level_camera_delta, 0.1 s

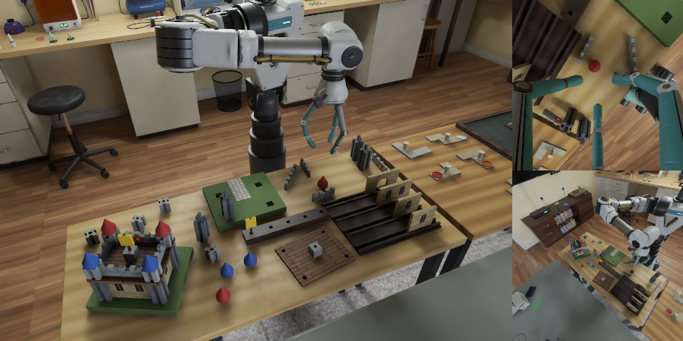R 175 570 846, -1 100 1, -45 -1 89, 51, tips 0 -32 199, 28 16 199, -27 16 199. Base. Camera 720, -2 61 79, 100 4 0

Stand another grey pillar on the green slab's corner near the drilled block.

R560500532499497499501t500500500i500500500m500500500 B500500500
